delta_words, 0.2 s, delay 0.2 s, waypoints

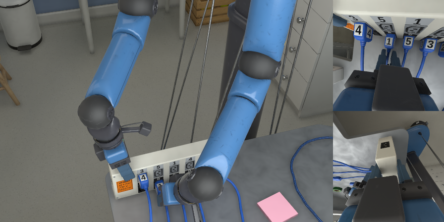R -102 838 637, 22 97 7, -30 0 96, 45. L 0 910 586, -38 85 36, 91 30 28, 17. Base. Camera 938, 0 70 71, 100 0 0

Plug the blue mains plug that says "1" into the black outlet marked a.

R right 2 down 12 away 4 tipaway 0 close 10 L left 1 down 2 away 1 tipnear 6 ccw 2 tipleft 6 B500500500
